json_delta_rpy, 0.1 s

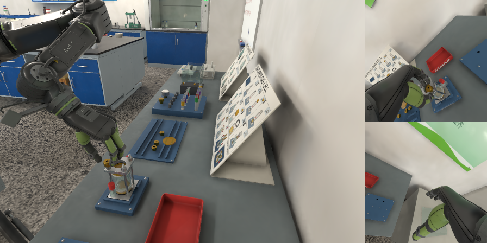R 502 -148 423, 0 0 -100, 100 0 0, 96, tips 15 -12 123, 21 106 124, 4 106 125, -13 107 122, -28 104 102. L 443 231 139, 4 12 -99, -96 -25 -7, 25, tips 15 -26 125, 24 -67 126, 6 -67 125, -10 -40 66, -22 -39 60. Base. Camera 787 -55 467, -38 79 -48, 90 44 1

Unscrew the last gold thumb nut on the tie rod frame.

{"right": {"position": {"x": -0.2, "y": 0.4, "z": 0.1}}, "left": {"position": {"x": -1.0, "y": 0.5, "z": 0.0}, "rotation": {"roll": 0.1, "pitch": -0.1, "yaw": -10.4}}}
